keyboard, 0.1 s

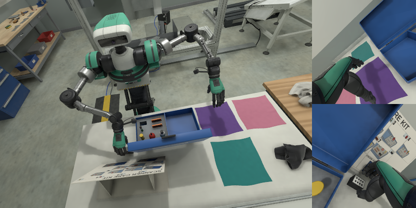R -312 850 336, -1 100 -1, 3 -1 -100, 47, tips 15 16 124, 21 78 125, 4 78 125, -13 79 122, -28 80 109. L 248 733 578, 0 100 0, -13 0 99, 96, tips 15 12 123, 21 -106 124, 4 -106 125, -13 -107 122, -28 -104 102. Base. Camera 1781, -11 78 61, 99 14 0

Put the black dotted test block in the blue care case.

R> f4 x1
